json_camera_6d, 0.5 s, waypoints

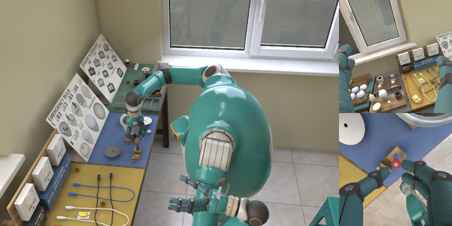R -165 120 1694, 0 79 61, 78 -38 49, 17, tips 0 -18 146, 12 17 147, -12 17 147. L 30 235 1035, -96 -25 16, 23 -32 92, 126, tips 0 75 145, 12 -74 147, -12 -74 147. Base. Camera 1244, -2 -79 -62
{"right": {"position": [-0.165, 0.120, 1.694], "rotation": [-0.622, -0.480, 0.619, 0.783, -0.380, 0.492], "gripper": 0.017, "thumb": [0.000, -0.018, 0.146], "index": [0.012, 0.017, 0.147], "middle": [-0.012, 0.017, 0.147]}, "left": {"position": [0.030, 0.235, 1.035], "rotation": [0.177, -0.917, -0.358, 0.231, -0.315, 0.921], "gripper": 0.126, "thumb": [0.000, 0.075, 0.145], "index": [0.012, -0.074, 0.147], "middle": [-0.012, -0.074, 0.147]}, "base": [0.000, 0.000, 0.000]}

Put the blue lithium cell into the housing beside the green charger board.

{"right": {"position": [-0.164, 0.126, 1.698], "rotation": [-0.606, -0.479, 0.634, 0.795, -0.385, 0.469], "gripper": 0.018, "thumb": [0.000, -0.018, 0.146], "index": [0.012, 0.017, 0.147], "middle": [-0.012, 0.017, 0.147]}, "left": {"position": [0.030, 0.235, 1.035], "rotation": [0.177, -0.917, -0.358, 0.231, -0.315, 0.921], "gripper": 0.126, "thumb": [0.000, 0.075, 0.145], "index": [0.012, -0.074, 0.147], "middle": [-0.012, -0.074, 0.147]}, "base": [0.000, 0.000, 0.000]}
